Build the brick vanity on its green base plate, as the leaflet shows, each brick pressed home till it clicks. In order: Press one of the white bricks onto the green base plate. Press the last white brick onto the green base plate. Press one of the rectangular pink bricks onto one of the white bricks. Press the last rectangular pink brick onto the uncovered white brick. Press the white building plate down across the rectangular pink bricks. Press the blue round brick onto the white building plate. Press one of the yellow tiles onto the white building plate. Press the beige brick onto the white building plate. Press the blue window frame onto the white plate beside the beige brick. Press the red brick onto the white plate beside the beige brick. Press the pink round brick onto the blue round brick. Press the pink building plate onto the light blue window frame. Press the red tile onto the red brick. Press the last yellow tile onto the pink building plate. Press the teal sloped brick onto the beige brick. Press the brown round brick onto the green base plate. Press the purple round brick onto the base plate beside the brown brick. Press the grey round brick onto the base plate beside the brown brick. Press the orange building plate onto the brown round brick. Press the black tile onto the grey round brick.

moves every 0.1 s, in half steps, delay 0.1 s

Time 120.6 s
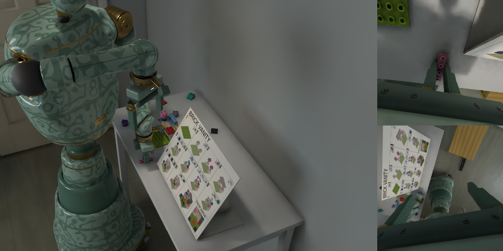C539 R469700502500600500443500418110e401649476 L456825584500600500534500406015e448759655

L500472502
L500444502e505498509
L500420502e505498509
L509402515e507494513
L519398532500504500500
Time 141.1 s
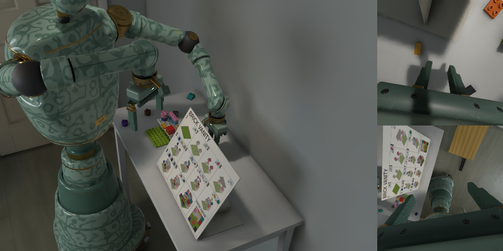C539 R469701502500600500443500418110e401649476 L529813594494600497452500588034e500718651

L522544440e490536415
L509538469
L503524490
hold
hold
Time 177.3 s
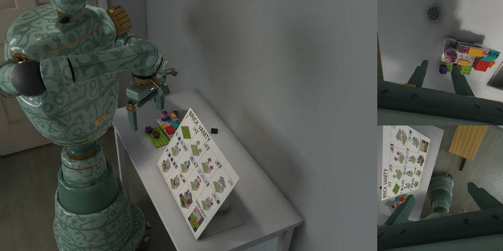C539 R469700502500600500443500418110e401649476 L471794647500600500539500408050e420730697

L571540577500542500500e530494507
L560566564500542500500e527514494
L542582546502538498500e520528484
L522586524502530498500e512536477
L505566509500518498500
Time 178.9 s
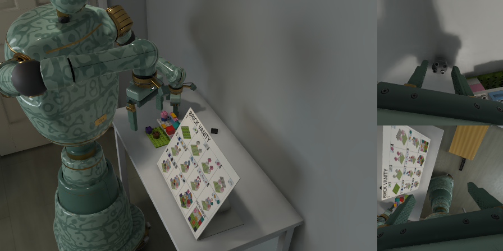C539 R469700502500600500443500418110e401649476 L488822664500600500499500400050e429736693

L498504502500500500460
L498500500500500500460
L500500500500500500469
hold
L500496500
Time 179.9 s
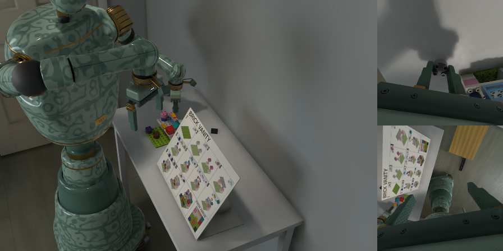C539 R469700502500600500443500418110e401649476 L487813664500600500503500400030e428733695

L484400456500474502500e502470520
L472420427500470502500
L467446405500468502500
L462472390500468500500
L460490384500470500500e547548466
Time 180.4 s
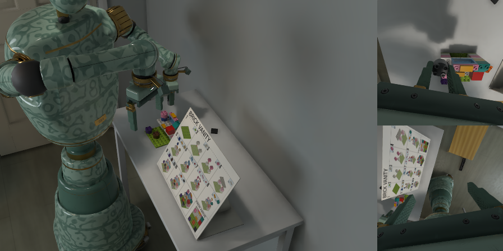C539 R468700502500600500443500418110e401649476 L481793647500600500529500404030e431727699

L459502382498472500500e541566447
L460512386498478500500e530574434
L463538394498486500500e509580423
L468564409
L478582438
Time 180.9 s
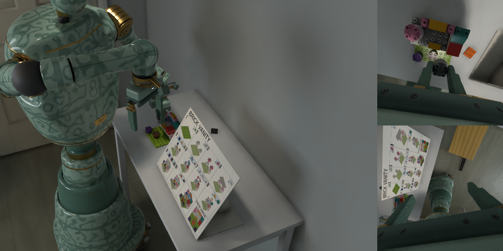C539 R469701502500600500443500418110e401649476 L471799617500600500547500412030e440744685

L487586467
L493568487
L496542496
L500520500
hold
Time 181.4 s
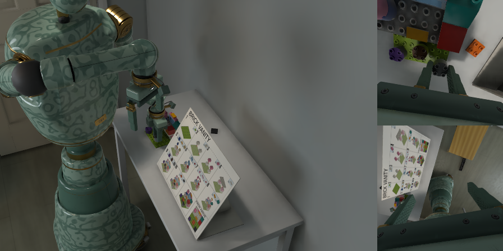C539 R469700502500600500443500418110e401649476 L468816611500600500547500412030e436752675

L500500502
hold
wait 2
L498516500
L496530498498500502500
L496524498
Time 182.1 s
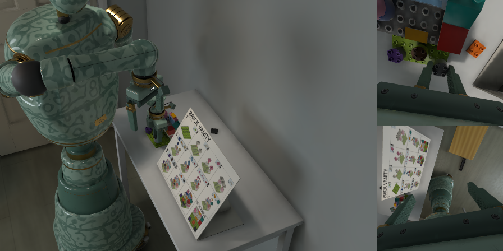C539 R469700502500600500443500418110e401649476 L468817611500600500547500412030e436752675

L498512500
L500510500
L500512500
L500516500
L500516500
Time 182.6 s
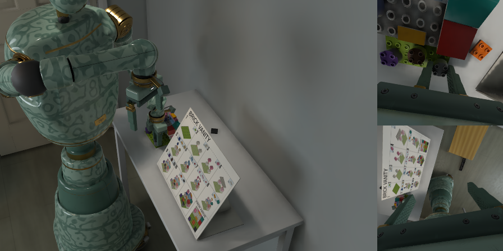C539 R468700502500600500443500418110e401649476 L468822610499600499547499412030e436753674

hold
hold
L500508500
L500502500
L500500500
hold
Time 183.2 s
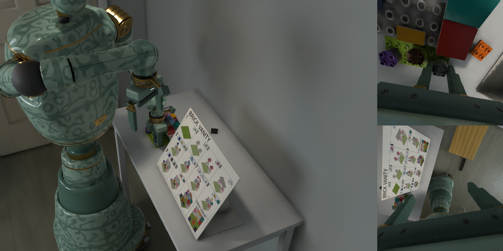C539 R469701502500600500443500418110e401649476 L468822610499600499547499412030e436753674

hold
L500500500500500500511
hold
hold
hold
L500492500
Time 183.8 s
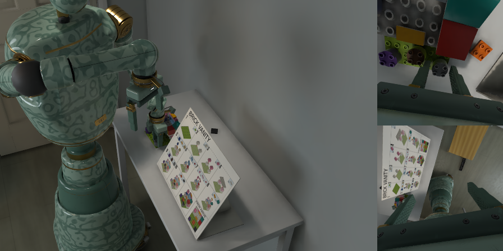C539 R469700502500600500443500418110e401649476 L468822610499600499547499412041e436753674

L500476500
L498450500500514500500
L494422495502536498500
L484416480502560496509
L470432459502580496500
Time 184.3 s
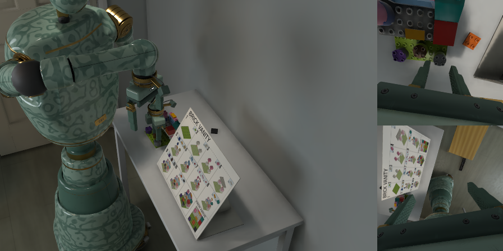C539 R469700502500600500443500418110e401649476 L467809609501600499531499405041e438751676

L478456450501590494500
L508480453501592494500
L543498472498592496500
L569504496498592498500
L579512511496592496500
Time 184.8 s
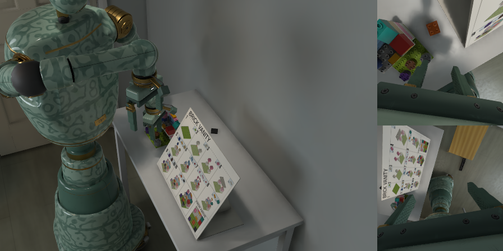C539 R468700502500600500443500418110e401649476 L468802599505600498458500409050e452751672

L579528513494590497500
L568550508494588497500
L548570500494582497500
L526572496494562497500
L510554497496536500500
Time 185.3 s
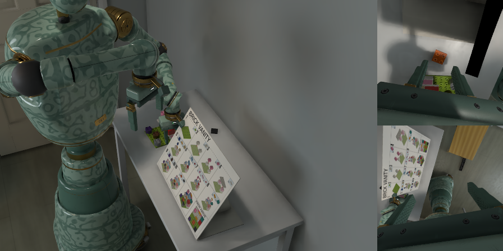C539 R469700502500600500443500418110e401649476 L487814601502599490403500475050e466743675

L500532498498516500500
hold
hold
L500500500
hold
L498504498
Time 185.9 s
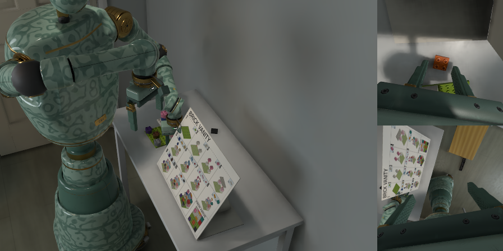C539 R469700502500600500443500418110e401649476 L487820600502599488401500486050e466744673

L498510496
L499516494
L498520496
L498516498
hold
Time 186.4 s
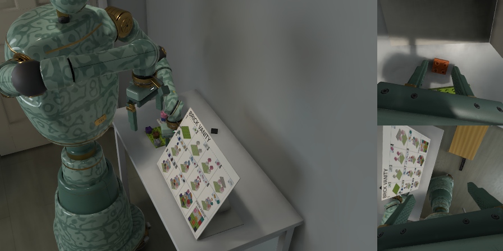C539 R469700502500600500443500418110e401649476 L487824599501599488401500486050e465746671

L500500500498500500460
L500498500498500500460
L498500500500500500460
L498500500500500500490
L500492500500498500490
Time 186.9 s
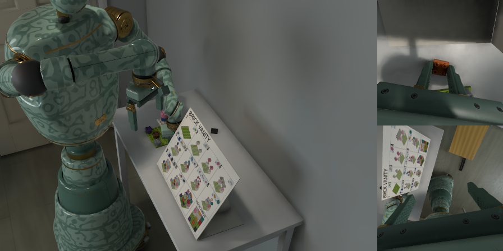C539 R469700502500600500443500418110e401649476 L487824599502599488401500486031e464746671

L498478502500496500490
L482468500500480500500
L454464498500454500500
L432464494502432498500e443522507
L426468491502418498500e424534497
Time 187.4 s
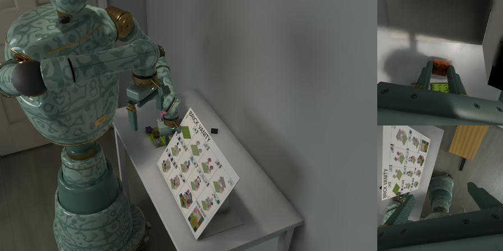C539 R469701502500600500443500418110e401649476 L483819599503599488405499469031e462746673

L426472493500412500500e411538490
L430476500500410500500e403534489
L440478517500410500500e400522495
L456480538500410500500e401504507
L477486558502410500500
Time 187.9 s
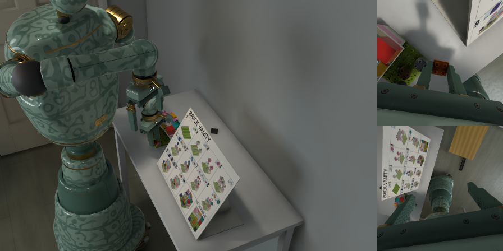C539 R469700502500600500443500418110e401649476 L465811600510599494455499411031e439754672

L501494572502412500500
L517504578500416500500
L523510580500422498500
L518518564502440498500e469488511
L511524535502466500500e490496503
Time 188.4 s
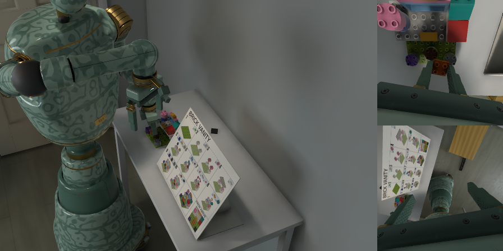C539 R469701502500600500443500418110e401649476 L465810618511599502532499405031e419750677

L505522512
L502510502500498500500
hold
hold
L500510500
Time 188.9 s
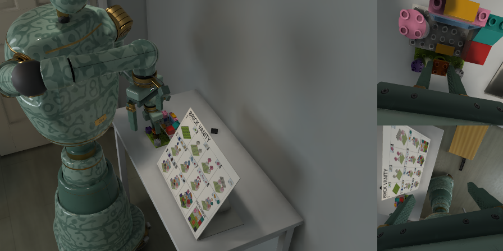C539 R469700502500600500443500418110e401649476 L466814623510599505547499412031e418749678

L500518502500498500500
L500516502
L498510500
L498510498
L498512500
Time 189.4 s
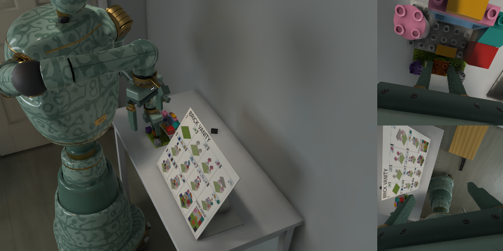C539 R469700502500600500443500418110e401649476 L466818623510599505548500412031e418749677

L498516500
L500516500
hold
hold
L498508500
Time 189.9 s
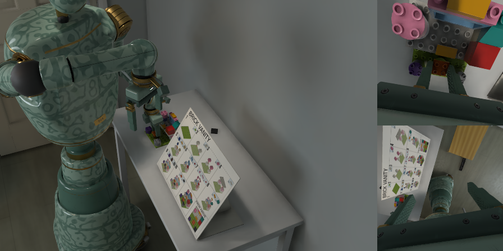C539 R468700502500600500443500418110e401649476 L466818623511599505547499412031e418749677

L498502500
hold
hold
L500500500500500500500
hold
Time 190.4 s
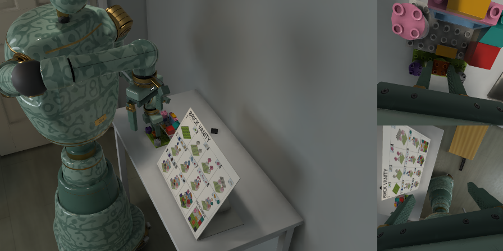C539 R468700502500600500443500418110e401649476 L466818623511599505548499412031e418749677

hold
hold
L500500500500500500510
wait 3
L498498500
L498488500
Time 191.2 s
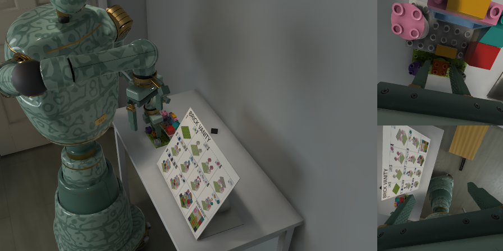C539 R469700502500600500443500418110e401649476 L467818623511599505548499412041e418749677

L500474500
L502446500500504500500
L504418500502508498509
L514400503502514496500e504498504
L530392507503518494500e520504502
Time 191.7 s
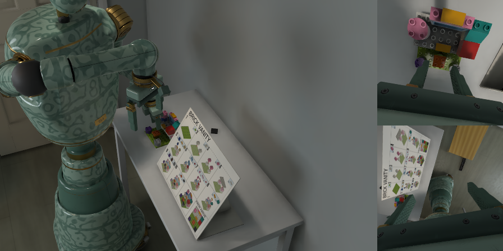C539 R469700502500600500443500418110e401649476 L467804623512599505544499410050e416749678

L559406513503520494500e544510498
L588426522505522494500e572510501
L606454526505522492500e586500508
L616480529503524492500e581492513
L620498529503524492500e573488511
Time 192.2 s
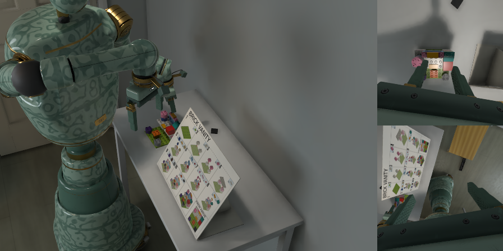C539 R469700502500600500443500418110e401649476 L487785628519598505525500403050e430749679

L620508527501524492500e564488504
L618524525501524490500e553494495
L611544520501524490500
L595568515501524492500
L579588509499522492500
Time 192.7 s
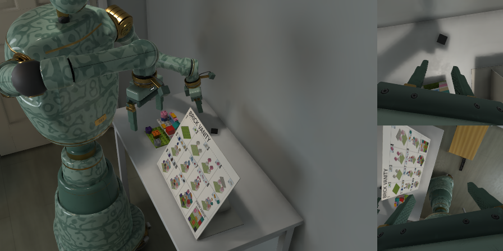C539 R469700502500600500443500418110e401649476 L518792634526597501503500400050e447748679

L558596503499518492500
L538592497501514492500
L524572496501510494500
L514548497498506496500
L504524498
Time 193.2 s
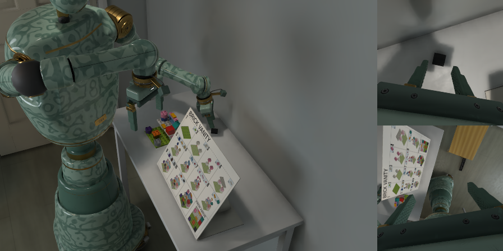C539 R469700502500600500443500418110e401649476 L531814635530595497490500401050e453750673

hold
L498502500
hold
hold
L502506500
L504512502
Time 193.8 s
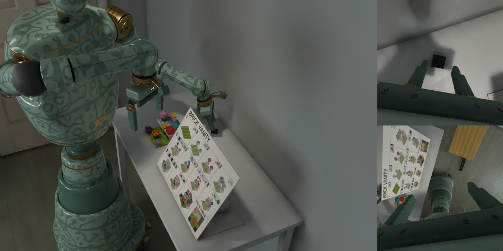C539 R469700502500600500443500418110e401649476 L531816635530595496489500401050e453751672

L508524503
L512534503
L512530501
L508520501
L502510498
